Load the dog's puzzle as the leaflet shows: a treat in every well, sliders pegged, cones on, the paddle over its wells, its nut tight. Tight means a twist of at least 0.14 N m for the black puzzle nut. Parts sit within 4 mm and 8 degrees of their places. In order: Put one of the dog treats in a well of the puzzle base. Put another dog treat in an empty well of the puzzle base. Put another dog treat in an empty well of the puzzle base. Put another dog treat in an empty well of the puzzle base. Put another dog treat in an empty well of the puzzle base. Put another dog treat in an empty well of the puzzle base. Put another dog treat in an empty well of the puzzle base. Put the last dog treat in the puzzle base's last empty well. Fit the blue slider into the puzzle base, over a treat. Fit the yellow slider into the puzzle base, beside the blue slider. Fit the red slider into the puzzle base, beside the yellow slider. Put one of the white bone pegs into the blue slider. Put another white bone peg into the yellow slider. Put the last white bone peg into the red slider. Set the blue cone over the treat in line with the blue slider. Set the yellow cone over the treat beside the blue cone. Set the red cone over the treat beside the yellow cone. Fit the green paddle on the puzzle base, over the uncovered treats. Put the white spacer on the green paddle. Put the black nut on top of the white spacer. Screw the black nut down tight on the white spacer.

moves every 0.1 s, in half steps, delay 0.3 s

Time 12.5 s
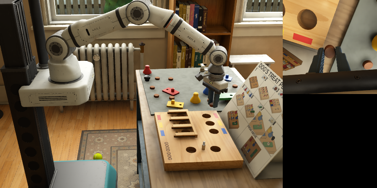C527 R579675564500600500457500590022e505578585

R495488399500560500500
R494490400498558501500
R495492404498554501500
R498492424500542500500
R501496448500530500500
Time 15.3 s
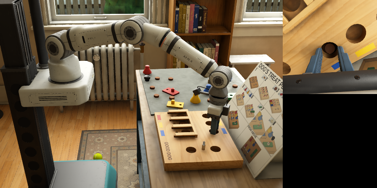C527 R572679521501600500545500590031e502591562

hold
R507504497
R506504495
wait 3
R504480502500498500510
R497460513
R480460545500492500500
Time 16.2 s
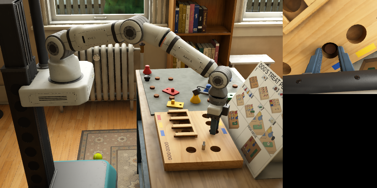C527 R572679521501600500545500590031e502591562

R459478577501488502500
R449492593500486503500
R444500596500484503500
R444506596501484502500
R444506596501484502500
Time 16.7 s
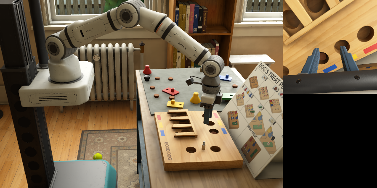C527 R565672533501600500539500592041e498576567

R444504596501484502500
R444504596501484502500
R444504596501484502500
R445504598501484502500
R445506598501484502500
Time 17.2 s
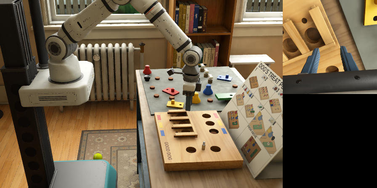C527 R551672556501600499526500597041e491557580

R446506595501484502500
R446504595501484502500
R444504596500484500500
R444504596500486500500
R449504593501486502500
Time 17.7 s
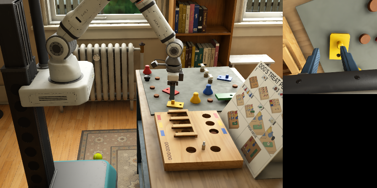C527 R534673585500600500510500600041e484546594

R461504573501488502500
R473504550501492502500
R487502526501496502500
R499502508
hold
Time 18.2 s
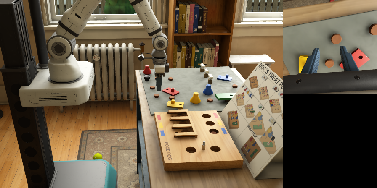C527 R521673608500600499497501600041e478540607

hold
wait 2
R504502502
hold
hold
R506502501
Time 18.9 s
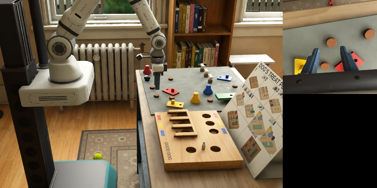C527 R520673610500600500497500600041e477539609

hold
hold
R504518502
R504536502
R505550503
R505554503
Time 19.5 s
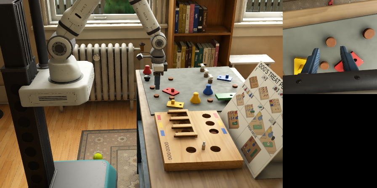C527 R520673610500600500497500600041e477539609

R503548503
R503538500
R503522500
hold
hold
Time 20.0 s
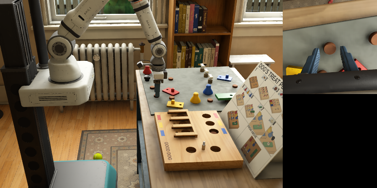C527 R520684611500600500496500600041e485546610

hold
R504502499500500500480
hold
hold
hold
hold
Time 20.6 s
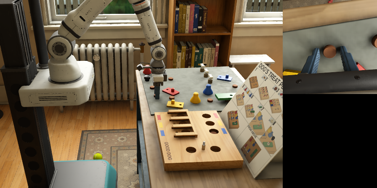C527 R520687611500600500496500600041e487548610

hold
hold
hold
R505480496500502500500
R507460487500506500500
R515456455500522500500
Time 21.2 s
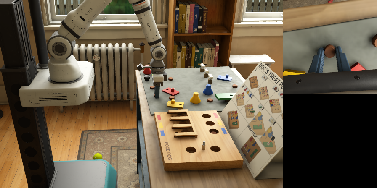C527 R520687611500600500496500600023e487548610

R524466421500538500500
R533476401500546500500
R532484397500550500500
R532488397498552501500
R533488394498550501500
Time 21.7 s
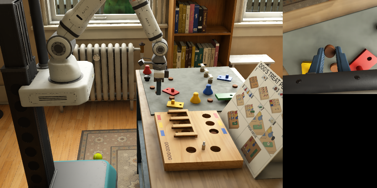C527 R522678602500600500512500599023e482543604

R533488394500550500500
R533488394500550500500
R533488394498550501500
R534488396498550501500
R533488394499552498500
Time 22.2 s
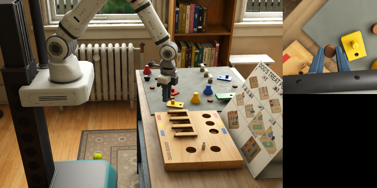C527 R529673574500600500555500583023e482545589

R534488393499552498500
R533488394500550500500
R534490396498550501500
R534496396498550501500
R531506401500546500500
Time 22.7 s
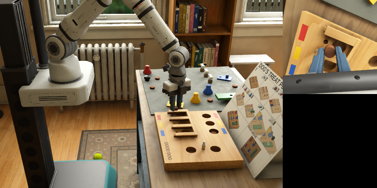C527 R537669546500600500587500549023e483551575

R523520427500532500500
R514530460499518498500
R509524485
hold
hold
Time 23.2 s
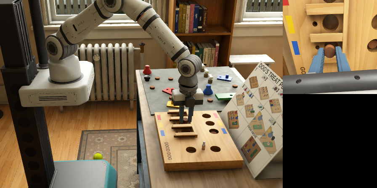C527 R543669521500600501600500510023e486562562

R504504499
hold
hold
R505504496
hold
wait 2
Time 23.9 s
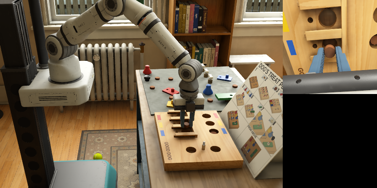C527 R544672519501600500600499507023e487564561

R503518497
R503534497501502502500
R503540497
R506532498
R504520499
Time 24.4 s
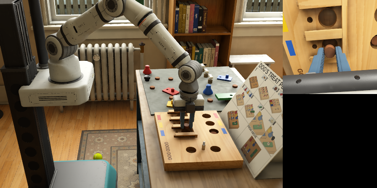C527 R544674519500600500600500507023e487564560

hold
hold
R503504497500500500507
hold
hold
hold
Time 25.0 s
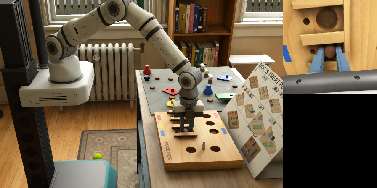C527 R544679519500600500600500506023e489568559

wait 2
R506480501
R505458506500496500500
R503452536500484500500
R502462570500472500500
R503480596498464501500
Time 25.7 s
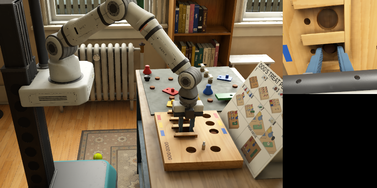C527 R544678519500600500600500506030e488567560

R500496605498460501500
R500506608501458502500
R501508610503458500500
R503506608501458502500
R501506607501458502500
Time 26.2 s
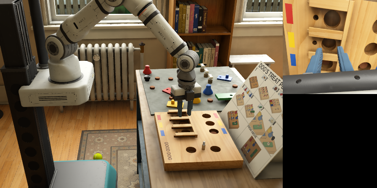C527 R543669538500600499595500531030e486556571

R500506608500458500500
R500506608502458499500
R501504610503458500500
R503506608501458502500
R503506608501458502500
